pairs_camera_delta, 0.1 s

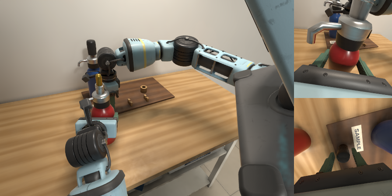R -166 22 737, -7 82 57, -48 -53 70, 54. L -153 63 576, -8 -25 97, 100 1 8, 78. Base. Camera 504, 6 -82 -58

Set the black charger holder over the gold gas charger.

R: position x=+0 y=+0 z=+0 grip=-28 | L: position x=+0 y=-1 z=-1 rotation rx=+0.1 ry=+0.0 rz=+0.0 grip=-10 | base forward=+0 left=+0 turn_left=+0.0
